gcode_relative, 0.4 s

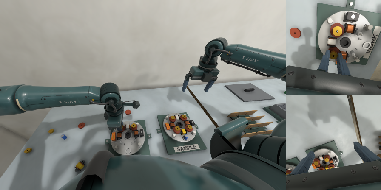R 379 -432 976, 1 1 -100, -36 -93 -1, 110. L 364 -11 879, 0 0 -100, -95 31 0, 21. Base. Camera 107 -30 1299, 69 -26 -68, -35 -94 0

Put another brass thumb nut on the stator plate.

T2 G91 G1 X0.7 Y-1.1 Z-1.8 A-0.1 B0.1 C-31.2 S16.6
